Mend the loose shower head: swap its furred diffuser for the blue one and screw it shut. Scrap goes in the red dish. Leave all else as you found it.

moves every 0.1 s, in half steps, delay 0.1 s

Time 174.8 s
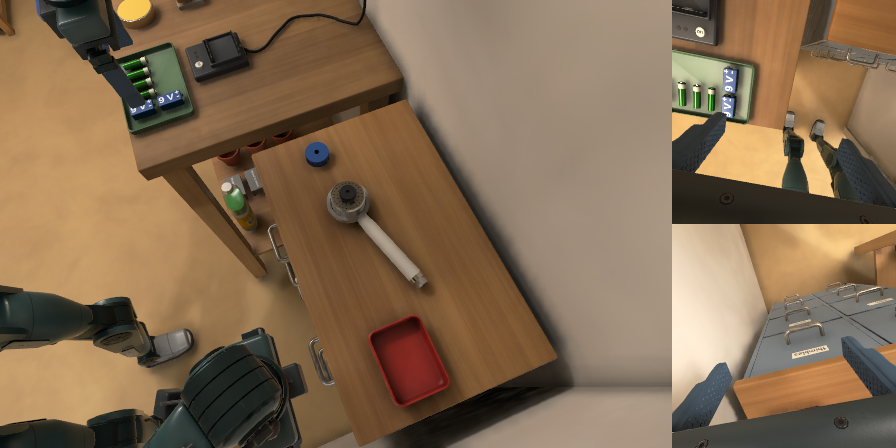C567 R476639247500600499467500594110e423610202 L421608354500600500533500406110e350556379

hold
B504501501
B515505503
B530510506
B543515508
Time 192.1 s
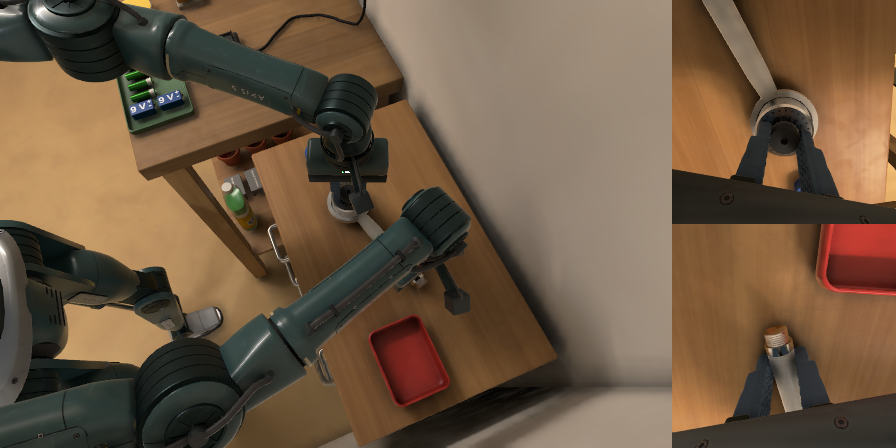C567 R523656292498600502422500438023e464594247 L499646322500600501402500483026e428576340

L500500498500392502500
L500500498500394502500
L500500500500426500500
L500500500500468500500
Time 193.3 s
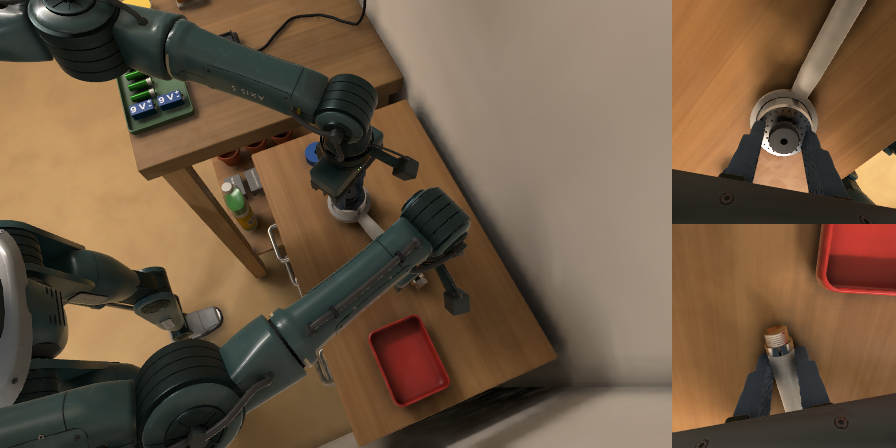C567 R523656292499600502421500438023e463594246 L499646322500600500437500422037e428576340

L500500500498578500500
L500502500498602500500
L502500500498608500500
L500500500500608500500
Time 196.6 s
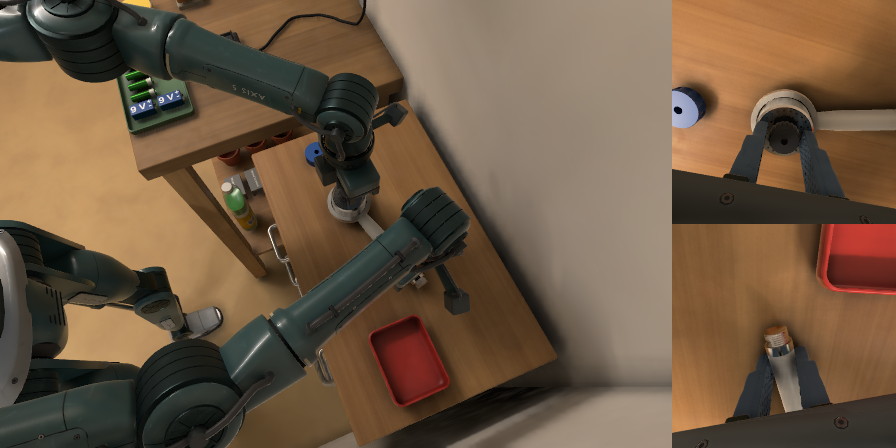C567 R523656292499600502421500438023e463594246 L499646322500600500541500409027e428576340

hold
hold
L500500500500484500500
L500500500500444500500
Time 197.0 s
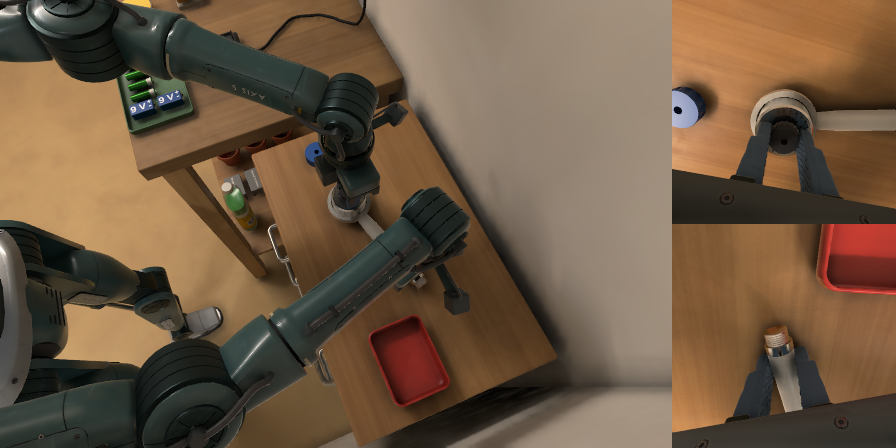C567 R523656292499600502421500438023e463594246 L499646322500600500545500411026e428576340

L500500500500408500500
L500500500500392500500
L500500500502390500500
L500500500502390500500
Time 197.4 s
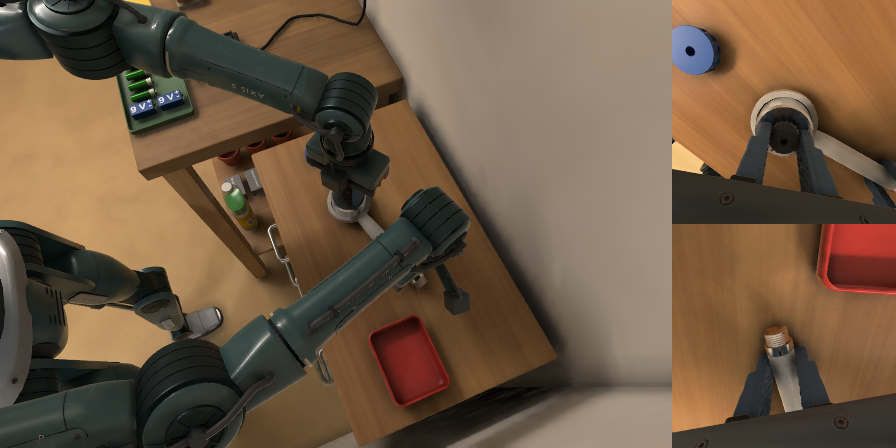C567 R523656292499600502422500438023e463594246 L499646322500600499593500463026e428576341

L500500502500392502500
L500500502500390502500
L500500500502390502500
L500502500502390500500
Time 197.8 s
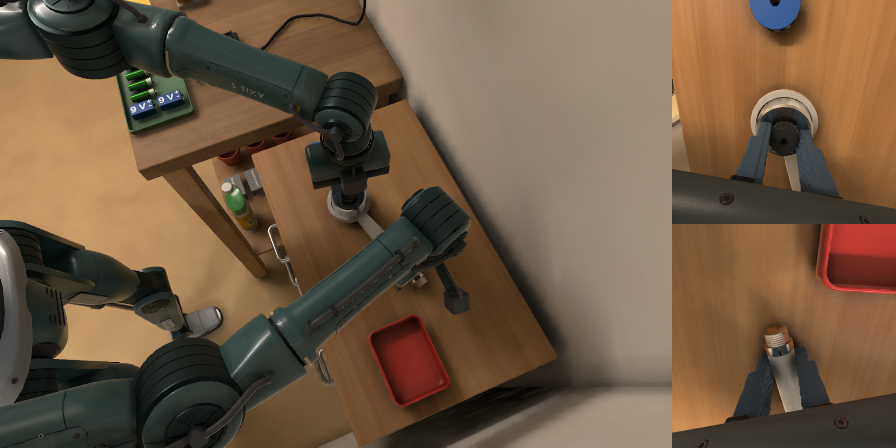C567 R522656292499600502421500438023e463594247 L499645322500600500591500541026e428576341

L500502500502390500500
L500500500500392502500
L500500500500392502500
L498500500502390502500
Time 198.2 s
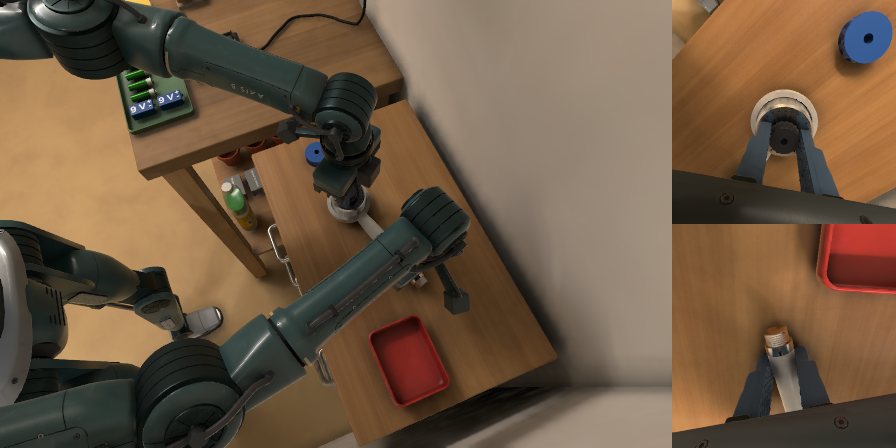C567 R522656292499600502422500438023e463594247 L499645322501600500535500594026e428576341

L498502500502390500500
L498500500502392500500
L500500500500392502500
L500500500500390502500
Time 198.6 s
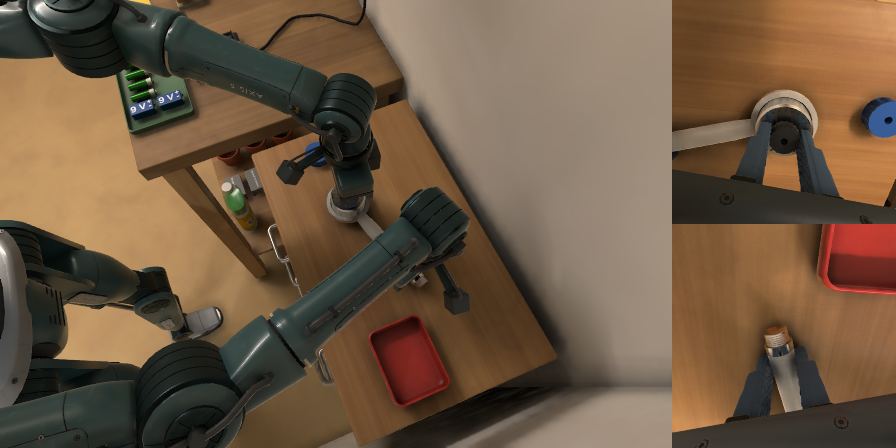C567 R522656292499600502422500438023e463594246 L499645322501600500457500590026e428576341

L500500500502390502500
L500500500502392502500
L498502500502392502500
L498500498502390502500
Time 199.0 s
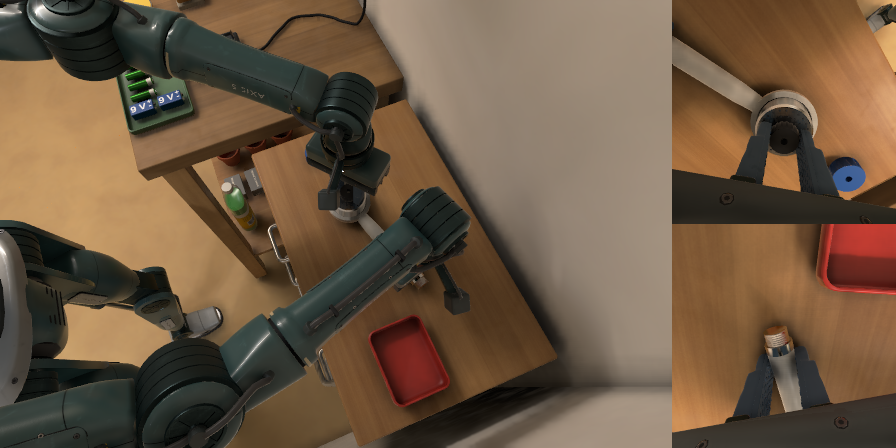C567 R523656292499600502422500438023e463594247 L499645322500600500405500532026e428576340

L498500500502390502500
L500500500502390502500
L500500500502390502500
L498502498500392502500
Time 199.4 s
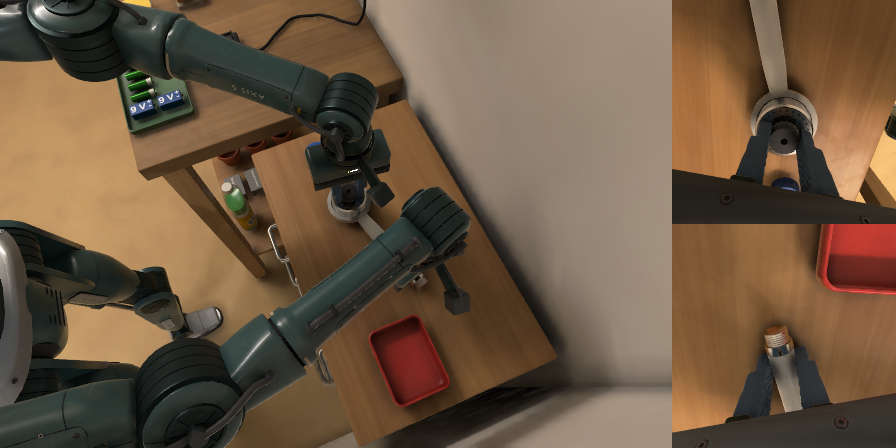C567 R523656292499600502421500438023e464594247 L499645322500600501411500454026e428576339

L498502498500408500500
L500502498500448500500
L500502500
hold
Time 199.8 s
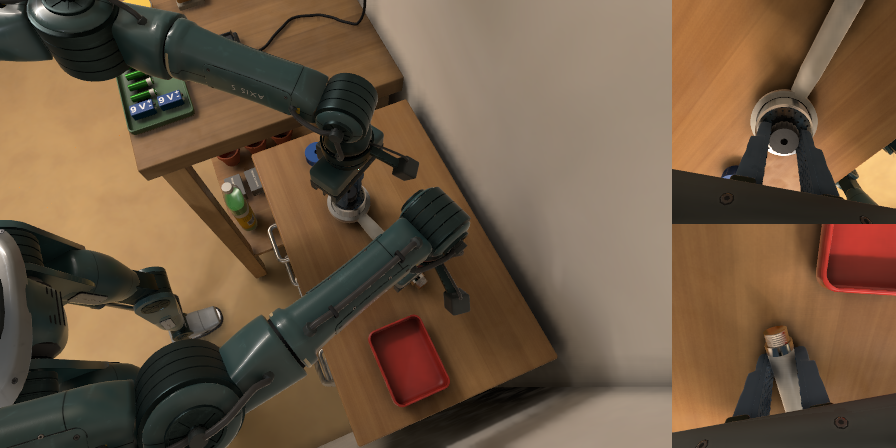C567 R523656292499600502422500438023e464594246 L499645322500600500438500421026e428576340

hold
L500502500500500502511
hold
hold
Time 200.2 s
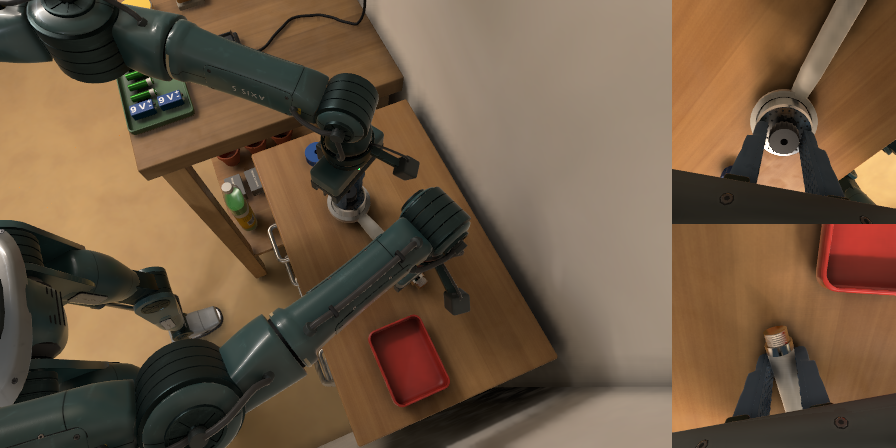C567 R523656292499600502421500438023e463594246 L499646322499600500438500421037e428576339

hold
L500500500500518498500
L500500500498558498500
L502498502498592500500
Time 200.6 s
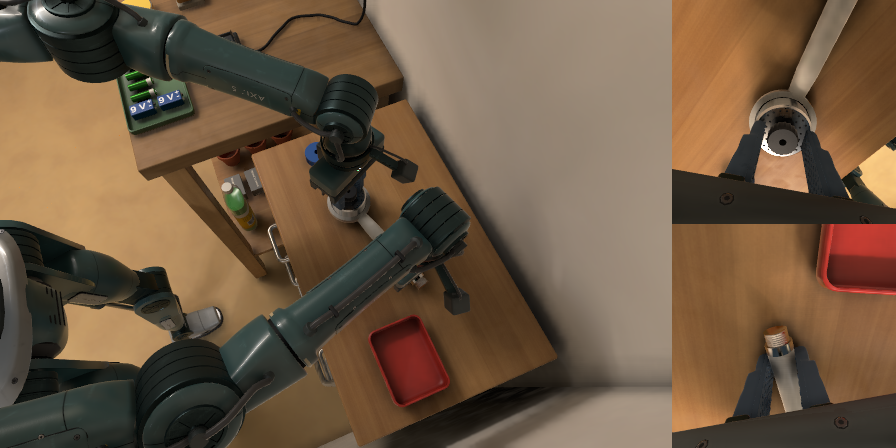C567 R523656292499600502421500438023e463594246 L499646322500600500425500434037e428576340

L502500502500606500500
L500500500500610500500
L500500500500608500500
L500500500498608500500
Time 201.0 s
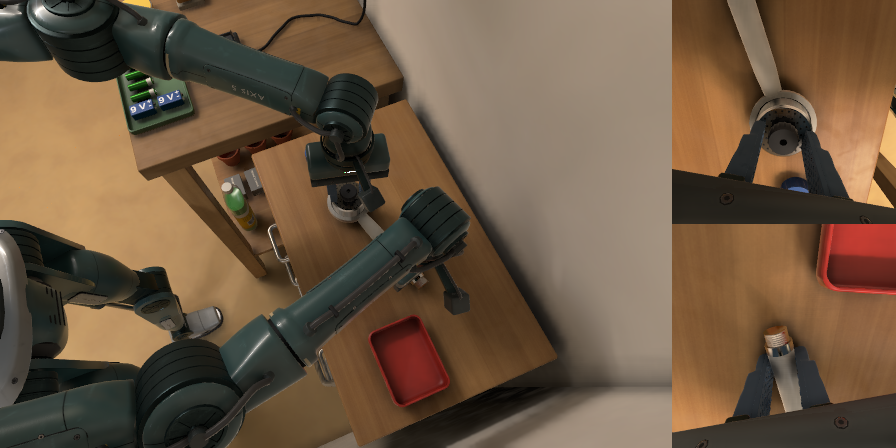C567 R523656292499600502421500438023e463594246 L499645322500600501400500506037e428576340

L500500500498610500500
L500500500500610500500
L502500500500608498500
L502500500498608498500
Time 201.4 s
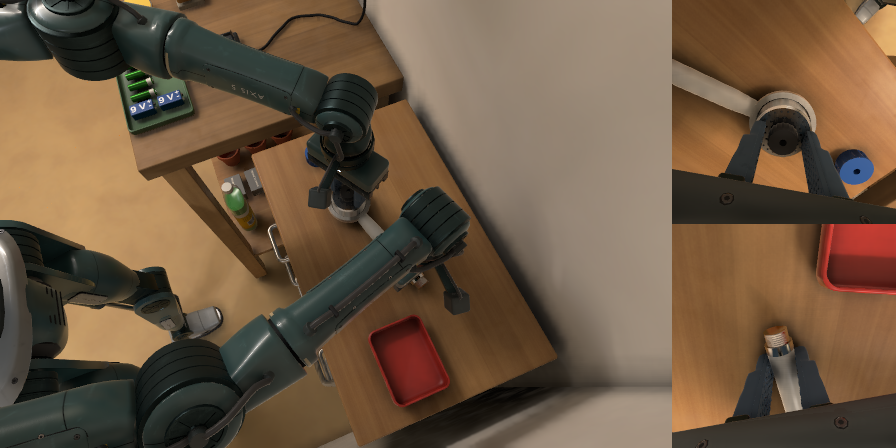C567 R523656292499600502421500438023e463594246 L499645322500600501435500576037e428576341

L500500502498610500500
L500500500500610500500
L500500500500608500500
L502502500498608500500
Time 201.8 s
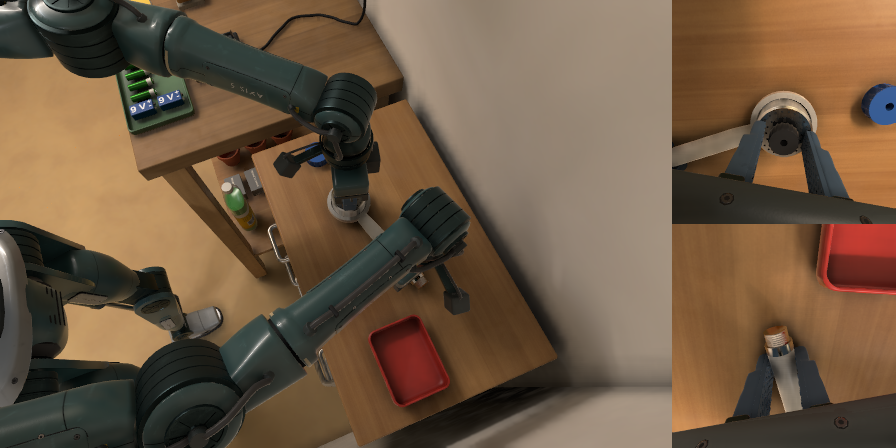C567 R523656292499600502421500438023e463594246 L499645322500600500509500600037e428576341

L502502500498610500500
L500500498498610500500
L500500500500608500500
L500500500500608498500
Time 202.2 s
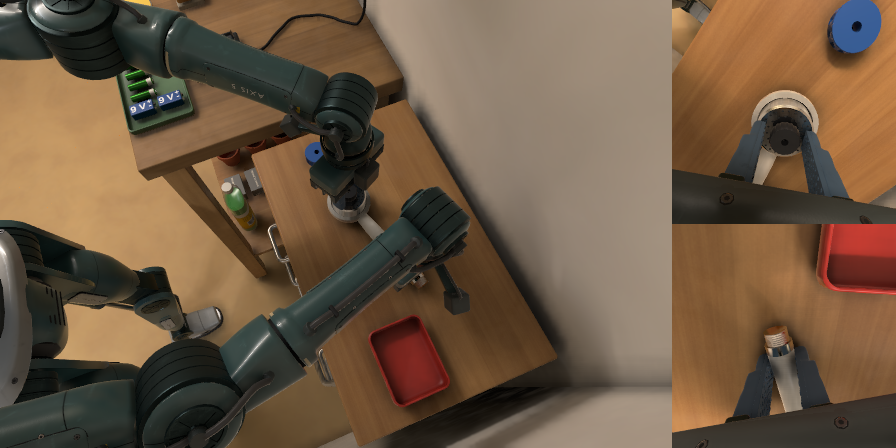C567 R523656292499600502421500438023e463594246 L499645322500600500578500563037e428576340

L500500500498610500500
L500500502498610500500
L500500498498608500500
L500502500500608500500
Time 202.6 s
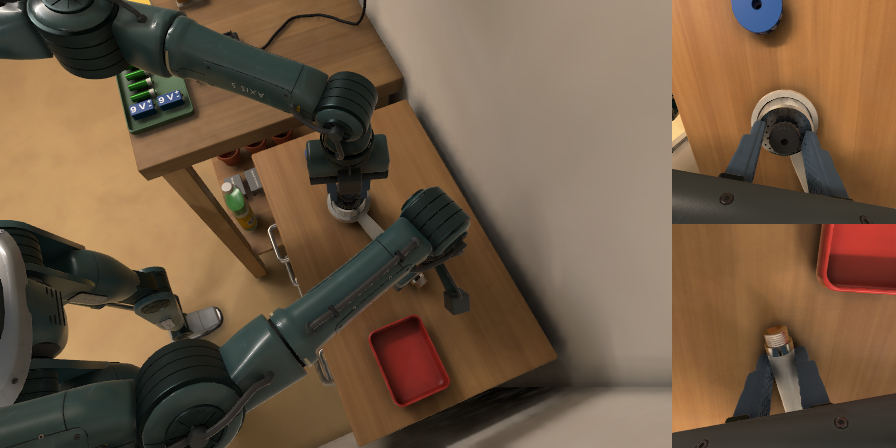C567 R523656292499600502421500438023e463594246 L499645322500600499599500488037e428576341

L500502500500610500500
L500500500500610500500
L500500500498608500500
L500500500498592500500
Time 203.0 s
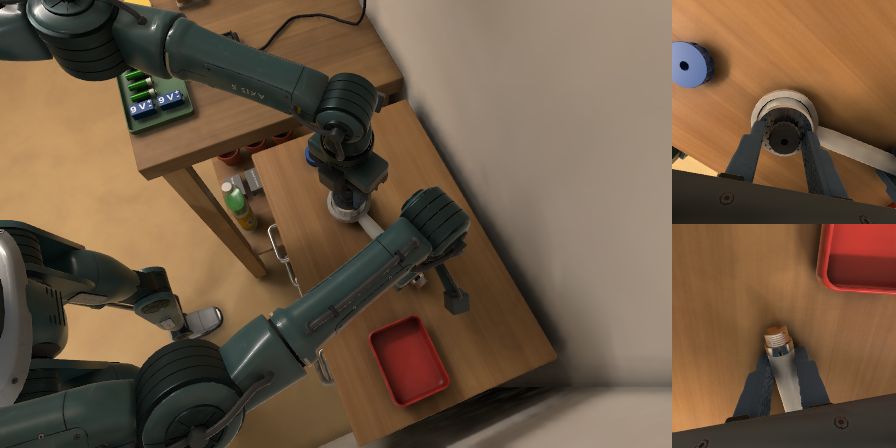C567 R523656292499600502421500438023e463594246 L499645322500600500561500420037e428576340

L500500500500552500500
hold
L502500500500502500500
hold
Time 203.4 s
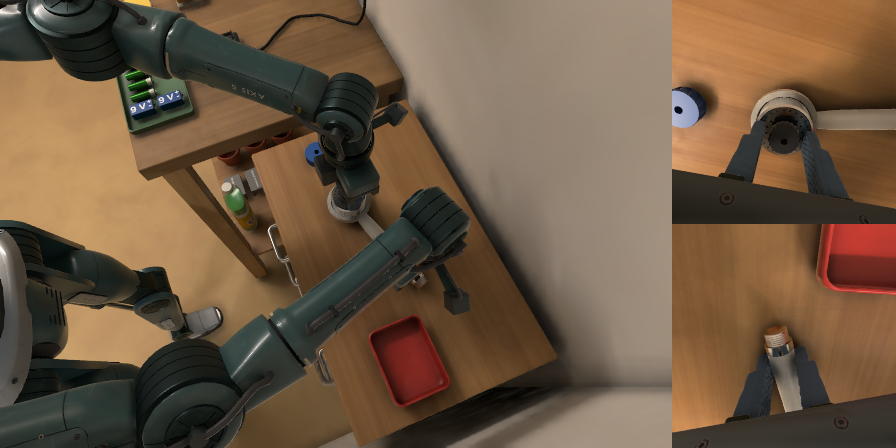C567 R523656292499600502421500438023e463594246 L499645322500600500540500409037e428576340

hold
L500500500500500500463
hold
hold
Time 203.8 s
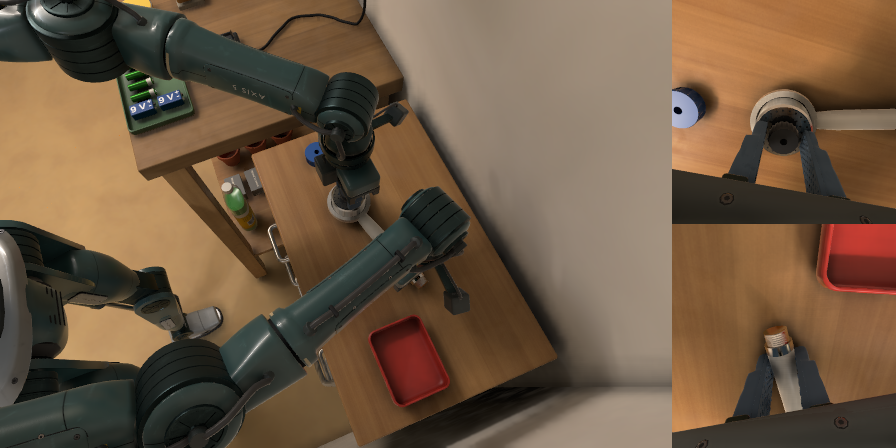C567 R523656292499600502421500438023e463594246 L499645322500600500540500409027e428576340

hold
L500500500500482500500
L500500500500442500500
L500500500500408500500
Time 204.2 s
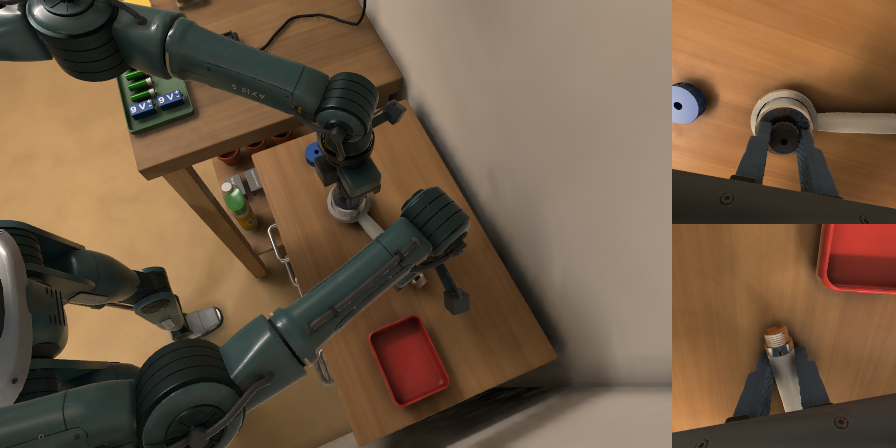C567 R523656292499600502422500438023e463594246 L499645322500600500557500418026e428576340

L500500500502394500500
L500500500502390500500
L500500500500390500500
L500500500500390502500
